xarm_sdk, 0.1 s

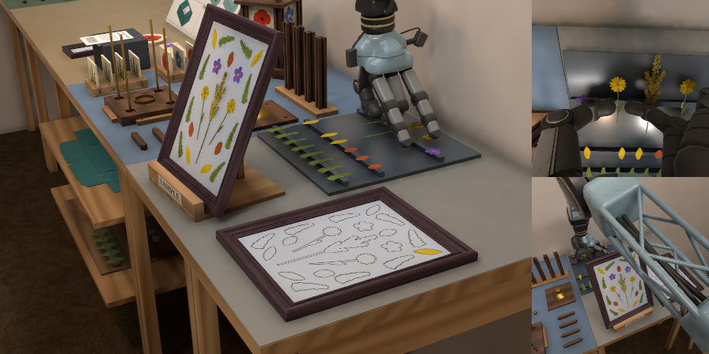R 911 166 21, 7 0 -100, 5 -100 0, 13, tips 0 -19 158, 30 125 157, 0 17 160, -30 124 157. Camera 252 -1013 560, 30 85 -44, 93 -36 -4
arm.set_servo_cartesian([910.9, 165.5, 21.3, 179.8, -4.1, 2.9])
arm.set_gripper_position(71)
arm.move_thumb(0.0, -19.3, 157.6)
arm.move_index(30.3, 124.6, 156.9)
arm.move_middle(0.0, 16.7, 159.9)
arm.move_ring(-30.3, 124.5, 157.0)

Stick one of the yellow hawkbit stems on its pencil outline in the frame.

arm.set_servo_cartesian([911.0, 165.7, 18.9, 179.8, -4.1, 2.9])
arm.set_gripper_position(26)
arm.move_thumb(0.0, -15.3, 157.6)
arm.move_index(30.3, 124.6, 157.5)
arm.move_middle(0.0, 11.7, 159.9)
arm.move_ring(-30.3, 124.6, 157.9)
